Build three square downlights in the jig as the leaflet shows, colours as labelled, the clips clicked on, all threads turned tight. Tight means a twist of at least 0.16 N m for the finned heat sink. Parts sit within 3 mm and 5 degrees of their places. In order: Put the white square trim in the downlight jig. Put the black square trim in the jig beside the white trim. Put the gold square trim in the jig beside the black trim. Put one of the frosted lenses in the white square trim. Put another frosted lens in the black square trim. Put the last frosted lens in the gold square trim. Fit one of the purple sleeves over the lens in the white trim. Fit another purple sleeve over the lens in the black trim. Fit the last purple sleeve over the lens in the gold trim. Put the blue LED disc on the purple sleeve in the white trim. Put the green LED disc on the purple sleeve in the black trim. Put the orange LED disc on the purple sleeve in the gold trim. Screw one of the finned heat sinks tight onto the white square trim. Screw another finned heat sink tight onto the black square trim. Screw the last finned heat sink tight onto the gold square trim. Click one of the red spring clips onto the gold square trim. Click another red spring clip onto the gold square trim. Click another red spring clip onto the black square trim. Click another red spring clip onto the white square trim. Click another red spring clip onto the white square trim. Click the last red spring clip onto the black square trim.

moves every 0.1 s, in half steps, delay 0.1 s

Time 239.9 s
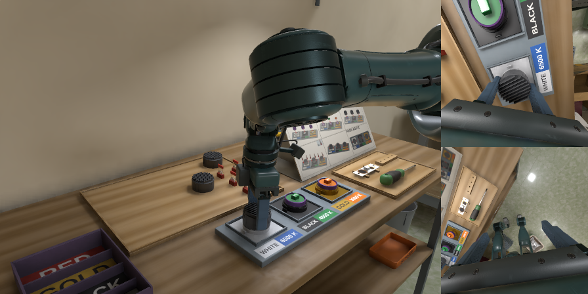C521 R678534458500600500600500491110e744491423 L520600408500600500506500400058e518513340

L502502499500612500500
L502502499501610502500
L502502499501610502500e498484507
L502502499500610500500e498492507
L500502500500612500500
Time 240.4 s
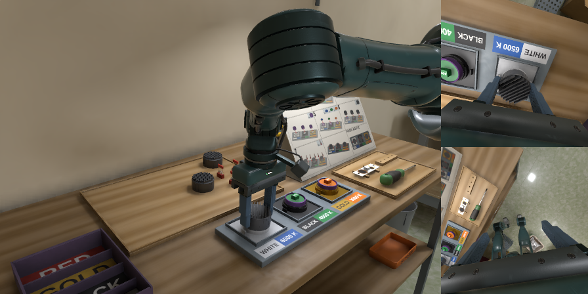C521 R678534458500600499600500491110e744491424 L520600408500600500417500444058e517509342

L502502499500612500500e499490506
L502502499500610500500
L502502499500610500500e498490507
L502502499500612500500
L502502499500610500500e499488508
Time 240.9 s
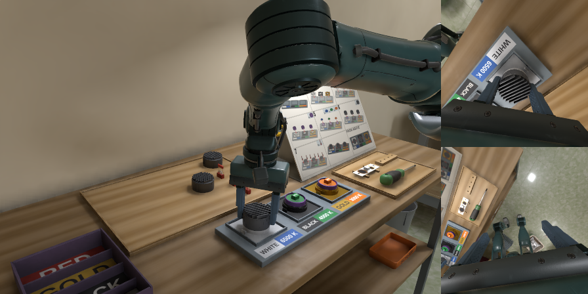C521 R678534458500600500600500491110e744490424 L520600408500600500415500552058e517505344

L502502499500610500500
L502502499500612500500e499492506
L502504499500612500500
L502504499500610500500
L502504499500610500500e498492504
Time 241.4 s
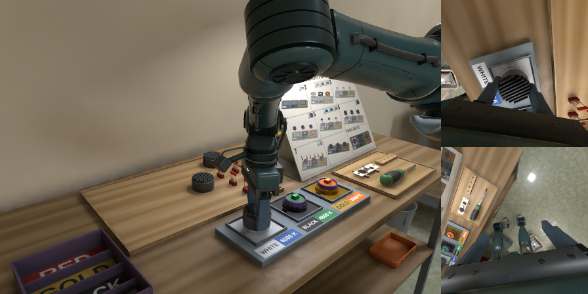C521 R679534458500600500600500491110e744491423 L520600408500600499502501600058e516501347

L502504499500610500500
L502504499500610500500
L502504499500610500500e499492506
L502504499500612500500
L502504499500594500500
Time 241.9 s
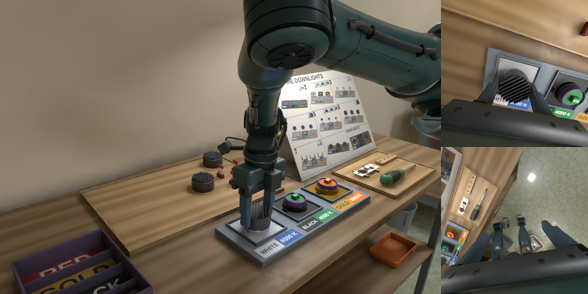C521 R679534458500600499600500491110e744491424 L520600408500600499587501550058e516499349

L502504499500552500500e500498500
hold
hold
hold
L500500500500500500500
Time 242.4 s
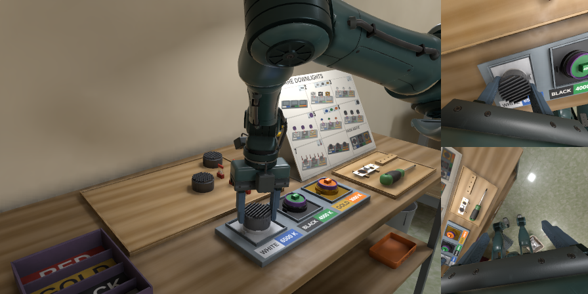C521 R678534458500600499600500491110e744491423 L520600408500600500598501518058e516499349

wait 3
L500500500500500500510
L500500500500500500508
hold
hold
L500500500500490500500
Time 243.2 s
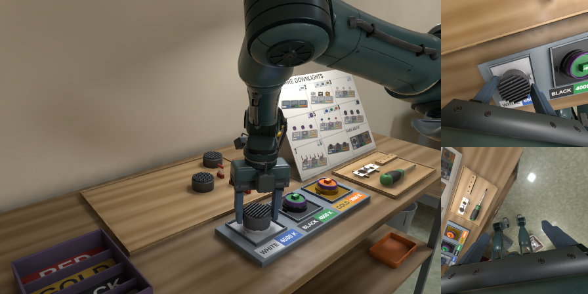C521 R678534458500600500600500491110e744491423 L520600408500600500598501518066e516499349

L500502500502452499500
L502504499502416499500e501508494
L502502499500400500500
L500500500500398500500e501510494
L500500500500398500500
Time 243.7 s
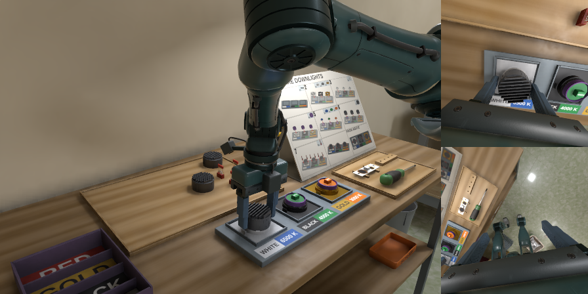C521 R678534458500600500600500491110e744491423 L520600408500600500570500572066e516500348

L500500500500398500500e501512492
L500500500500398500500
L500500500502398499500
L500500500502398499500e501510492
L500500500500398500500
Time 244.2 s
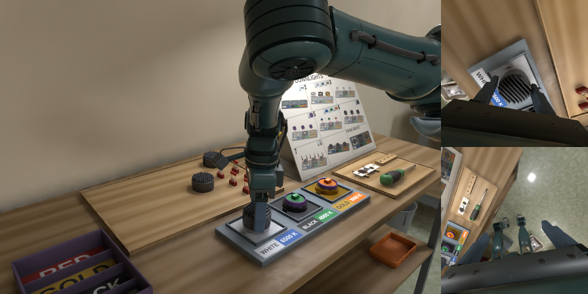C521 R679534458500600499600500491110e744491423 L520600408500600500491500600066e516502346

L499500498499398498500e501512492
L500500500500398500500
L500500500500398500500e503514490
L500500500500398500500
L500500500500398500500
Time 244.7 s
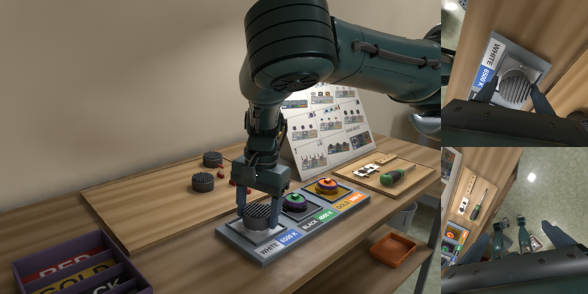C521 R679534458500600499600500491110e744491423 L520600408500600500409500541066e517506344

L500500500500398500500e501512492
L500500500500398500500
L500500500500398500500e501512492
L500500500500398500500
L500500500500398500500e503514490
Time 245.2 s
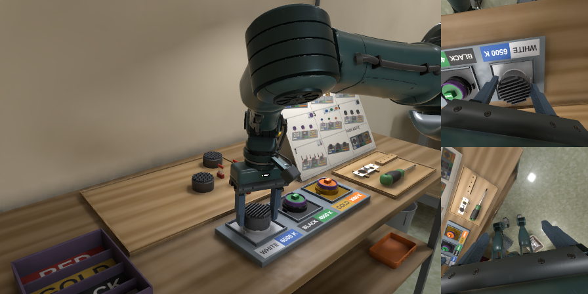C521 R678534458500600499600500491110e744491424 L520600408500600500414500449066e517509342

L500500500500398500500
L501500502500398500500e503518490
L500500500500398500500
L498500501502398499500
L500500500500398500500e502514493
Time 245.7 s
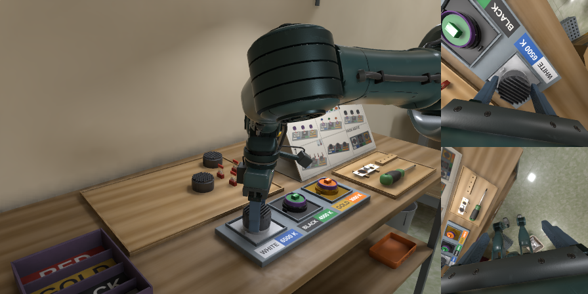C521 R679534458500600499600500491110e744491423 L520600408500600500492500400066e518513340

L500500500500408500500
L500500500500446500500
L500500500500482500500
hold
L500500500500500500487
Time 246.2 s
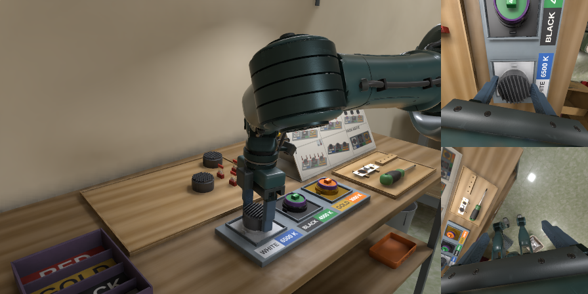C521 R678534458500600500600500491110e744491423 L520600408500600500544500410066e518515339

L500500500
hold
hold
L500500500500510500500
L500500500500550500493e500498500
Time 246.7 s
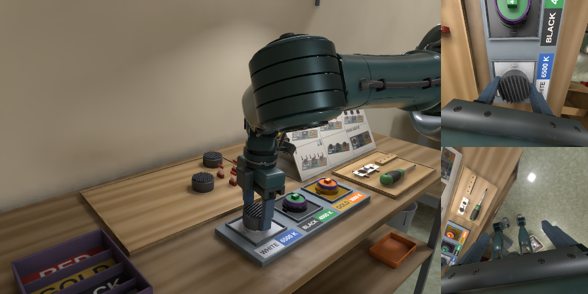C521 R678534458500600499600500491110e744491423 L520600408500600500543500410058e518514339

L502500499500590500504
L502500499500606500500e498486507
L502500499500608500500
L502502499500608500500e498488507
L502502499500608500500
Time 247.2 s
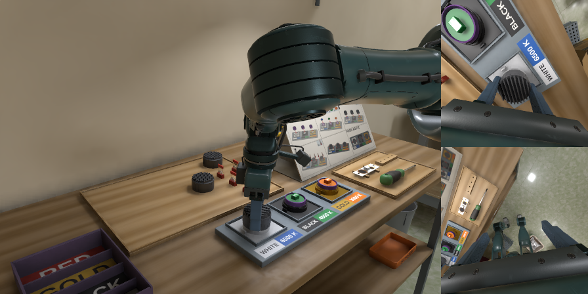C521 R678534458500600500600500491110e744491423 L520600408500600500460500408058e517511341

L502502499500608500500
L502502499500610500500e498488507
L502502499500610500500
L502502499501608502500e499490506
L502502499501608502500
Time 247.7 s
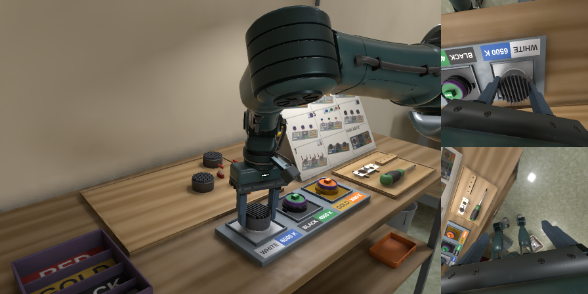C521 R678534458500600500600500491110e744491423 L520600408500600500401500485058e517507343

L502502499500610500500e498488507
L502502499500610500500
L502502499500608500500e499490508
L502502499500608500500
L502502499500610500500e499492506
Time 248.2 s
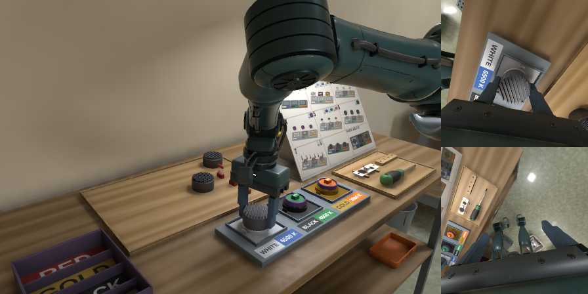C521 R679534458500600499600500491110e744491423 L520600408500600500436500576058e516504346

L502502499500610500500
L502504499500608500500
L502504499500608500500e498492507
L502504499500608500500
L502504499500608500500e499492506
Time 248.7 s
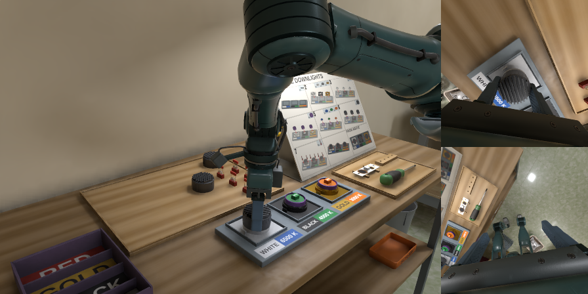C521 R679534458500600499600500491110e744491423 L520600408500600499522501598058e516501347

L502504499500606500500
L502504499500592500500e500494503
L502504499500576500500
L502504499502560499500
L502504499500546500500
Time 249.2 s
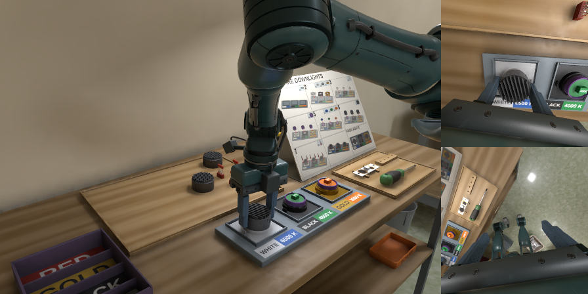C521 R679534458500600500600500491110e744491423 L520600408499600500592501540058e516499349

L502504499500534500500
L502504496499524498500
hold
hold
L500502497499502498510
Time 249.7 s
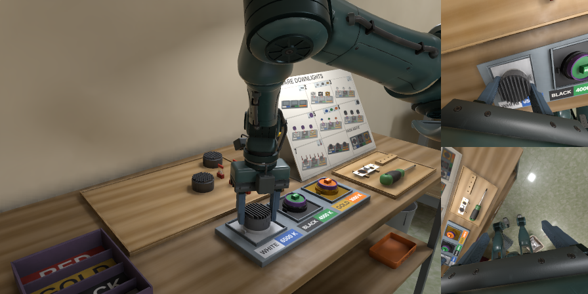C521 R679534458500600499600500491110e744491423 L520600408499600500598501519058e516498350

L500502497499502498509
L502500499
hold
hold
L500500500
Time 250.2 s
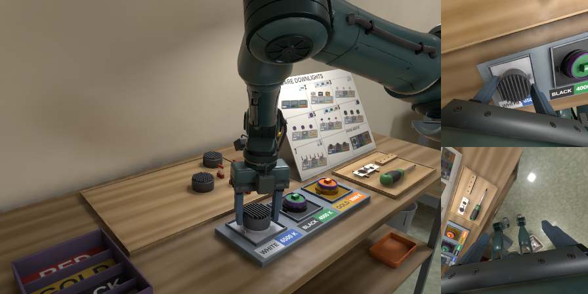C521 R678534458500600500600500491110e744491423 L520600408500600500598500518067e516498350

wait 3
L500480500e508498484
L500460503e513494477
L494448518e509492485
L488446540500494500505e498500504
L481462566500458500500e479516535
